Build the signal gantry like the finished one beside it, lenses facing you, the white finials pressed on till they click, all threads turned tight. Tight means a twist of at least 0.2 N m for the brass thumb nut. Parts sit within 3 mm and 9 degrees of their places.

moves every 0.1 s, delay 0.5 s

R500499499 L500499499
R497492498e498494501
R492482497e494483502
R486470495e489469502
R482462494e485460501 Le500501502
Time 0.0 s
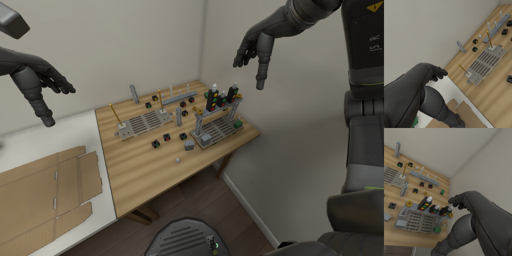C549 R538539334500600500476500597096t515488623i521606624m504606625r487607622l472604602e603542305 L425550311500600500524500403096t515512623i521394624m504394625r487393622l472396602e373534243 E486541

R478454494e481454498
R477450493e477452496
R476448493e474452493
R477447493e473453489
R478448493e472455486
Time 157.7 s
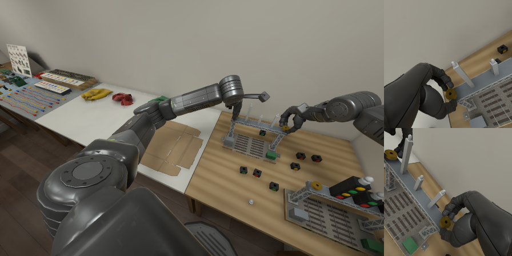C546 R595603347494600502496498600023t513527623i524565625m506565624r490543556l478542551e610551243 L546603368509600500470503405025t515473623i524434625m506433625r490457556l478458551e457578343 E540543

hold
hold
R500499498500504500500t503499501i500501501m500501501r500498505l500498504 L500499498500504500500t500501501i500499501m500501500r500501505l500501504
R500499498500509500500t503503501i500498501m500498501r501498510l501497508 L501499499500510500500t500498501i500503501m500505500r500502508l501502507
R499499498500521499500e517493483 L500499499500522500500t500497501
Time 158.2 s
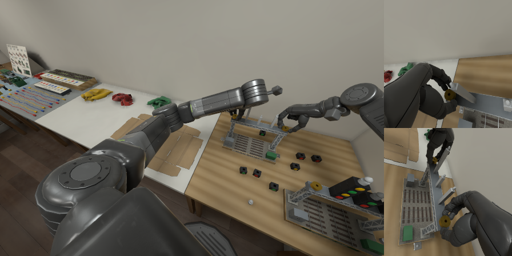C546 R595604346492600498445497583022t512528623i524565625m506565624r490543556l478542551e601558252 L546603368507600505524503403025t515474624i524434625m506432625r490458558l478459552e473580341 E540543

R499499498500532499500t502512497i499493498m500494498r500500504l501500503 L499498499500532500500t500496500i500503500
R499498498501538500500t502518494i498491497m500492497r500500497l500501498 L498498499500537500500t500490497i499505498m500504498r500499500l500499500
R499498499501538501500t502511497i499494498m500496498r500500497l501500497 L499498500500538500500t501484495i499508497m500507497r500500497l500500497
R500497500501538501500t503513497i499492498m500494498r500500497l501500497 L500498500500538500500l501500497e468493503
R500497500500539500500t504516495i499491497m500493497r500500497l501501498 L500497501500539499500t501482495i498510497m500507497r500500497l501500497
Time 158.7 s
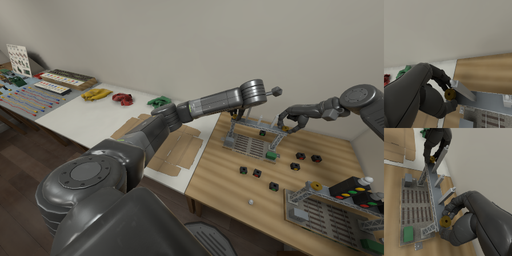C546 R595604346493600499452498588022t514528624i524565626m506564625r490540563l479539557e603558251 L547603368507600504515503401023t515473624i524435626m506435625r490460564l479461558e472580341 E540543

R500497500500539500500t504517495l500500498e491479509 L500497501500538499500t501481494i498511497m500507497r500500497l501499497
R500497500501539500500t504515496i498493498m500495498r500500497l500500498 L501497501500539499500t501480494m500508497
R499497500501540500500t504514496r500500497l500500498 L501497500500540499500t500483495i499510497m500506498r500500497l500500498
R499497500500541500500t504513497i499494499m500496499l500501498e478492523 L501498500500539499500t500485496i499508498m500505499r500499497l500500498
R499497500500540499500t503511497i499495498m500497499r499501498 L501498500500539500500t499489497i499506498m500503499l500500498
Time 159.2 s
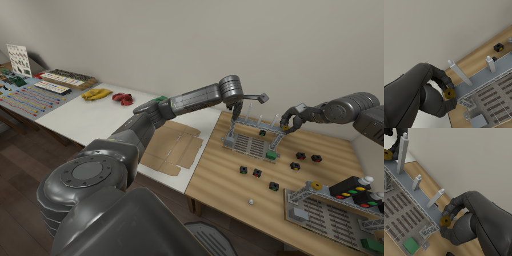C546 R595603346494600504515497599017t513530624i524563625m506562624r490540562l479539556e610549243 L547603368507600499452503412018t516470624i524437625m506438625r490460563l479461557e456578343 E540543

R499498500500540499500t503510497m500498499l500501499 L500499499500539500500t499494499i499503499m500501500r500499498l500499498
R499498500500529499500t503508498i499497499m500499499r500501499l500501499 L500499499500528499500t499495499r500499499
Rt504508498r500501499 Lm500500499r500499500l500499500
R500497499500503500500t505512497i500496499m500497499r500502499 Lt499496499i500503499r500499501l500500501
Rt505515496i500494498m500495498 Lt499497499r500500502l501500502
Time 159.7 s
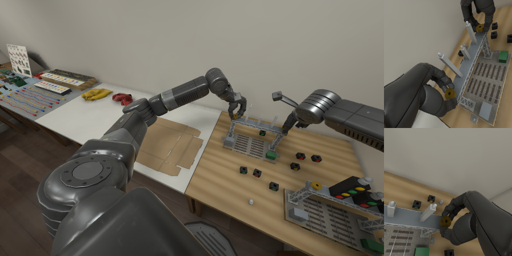C546 R595604346497600507574498567018t513529624i524562625m506561625r491540558l479540552e604542250 L547603368505600494407503462018t516471624i524438626m506439625r490460559l479460553e448576343 E540543

R501498500 Lt499496499i499504499m500501500r500500502l501501502
R501498500500499500500t503509498i499496499m500497499 L500499498500499500500t499497499i499502499r500500501l500500501
R500498500500495500500t501501500i499500500m499500500r500499500 L500498498500496500500t500499500i500501500m500501500r500500499l499500499
R501497500500487501500t500499500i500501500m500501500 L501498499500487501500t500501500i500499500m500499500
R501497500500472501500t500499500i500502500m500502500e519497482 L501498499500471501500t500502500i500498500m500498500
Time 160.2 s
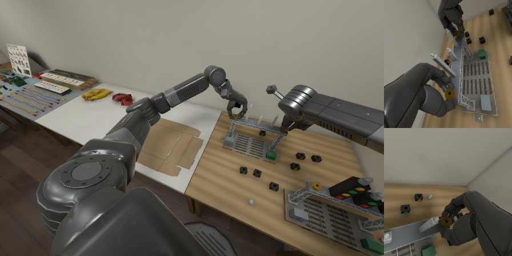C546 R595604346501600507591497541018t513529624i524563625m506562625r490543557l478541551e596542257 L547603368504600493400504493019t516471625i524437626m506437625r490458558l478459553e451575344 E540543

R502498499500459501500t500498500i500503500m500503500 L500498499501459500500t500502500i500497500m500497500
R502498499500453500500i500504500m500503500 L499498498501453500500t501502500i500497500m500497500
R502497500500454500500t500498499e519509479 L500498497500453500500
R501499500500457500500i500501500e512507486 L500499498500456500500t500501500i500498500m500498500r500500502l501500501
R500499500500460501500 L500499498500460500500t499500500r500500503l501502503
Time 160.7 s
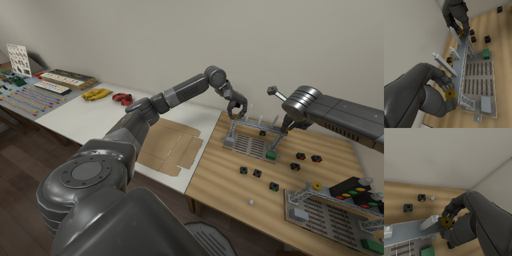C546 R595603346499600507585497552021t513527624i524563625m506562625r490542557l478541551e598542255 L547603368504600493402503481021t515473625i524436626m506437625r490459559l478460553e451575343 E540543

R499500499500462501500t501501500i500501500m500501500r500499502l500499501 L499499498500462500500r500500504l501502503
R498500498500461501500t501501501m500502500r500497503l501497503 L500499497500462500500m500499500r499500503l501502503
R499499498500461500500r500499506l500498505 L500499497500461501500t500499500r500500502l500500502
R500499499500460500500t501500500 L501500498500460501500r500500502l501500502
R501499499501461500500t501500500r500500503l501500503 L501500498500461501500r500500502e540501495
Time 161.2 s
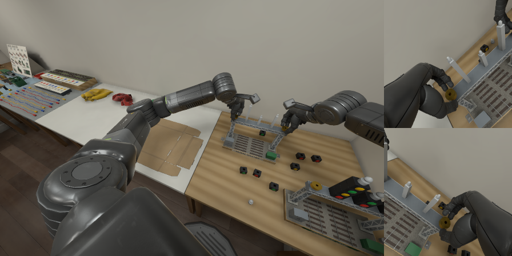C546 R595603347495600504525497597027t513525623i524567625m506566625r490542557l478541551e608544245 L547603368508600499444503417028t516475625i524432626m506433625r490459560l478460553e451576344 E540543

R500500498501474500500m500501501r500500502l501500502 L500500498500475501500l500500502
R500499498501489500500r500500502 Lr500501501
Rr500500502l500500502 L499498499500498500500r500501501
Rr500500502 Ll500499501
hold
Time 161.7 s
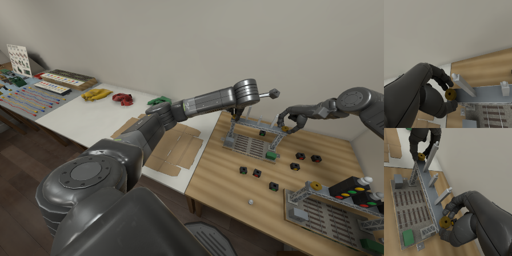C546 R595603347493600499458498591027t514525624i524568625m506568625r490540562l478539556e606555248 L547603368507600504509503400028t515475625i524432626m506432625r490459564l479462558e467579342 E540543

R500500499500502500500t500504500i500496500m500495500l500500501 L500500499500503500500t500495500i500505500m500505500
R499500499500506500500 L500500499500506500500
R499499498500515499500t500504500i500496500 L500499499500515500500t500498500i500501500m499500500
R499499498500527499500t501504499i500499500m500498499 L499498500500527500500t500490497i499503499m500502499r500500499l501500499
R499499498500536500500t502516495i499494498m500493497r500500498l501501498 L499498500500536500500t501483494i499506497m500505497r500500497l501500497
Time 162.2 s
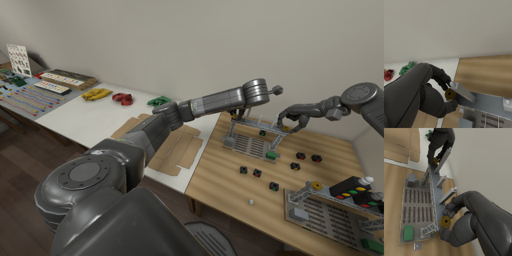C546 R595603346493600499444497583028t515525624i524568625m506569626r490540565l479539559e602557252 L547603368506600505524503403028t515474625i524432626m506432625r490460566l478461559e474579341 E540543

R499498499500538500500t503523492i498489496m499490495r500500497e512478484 L499498500500538500500t502477492i498510497m500509496
R499498500501538500500t505528489i498486495m499487494l501500497 L499497501500538499500t502474489i498511496m499511495r500500497l501500497
R500497500501538500500r500500497l501500497 L499497502500538499500t502470487i498512496m499513494r500500497l501500497e469492502
R500497500501539501500i498486495r500500497 L500497502500538499500
R500497500501539500500t505521493i498489497m500492497r500500497l500500498 L500496502500538499500t499472488m500512495r500500497l500500498
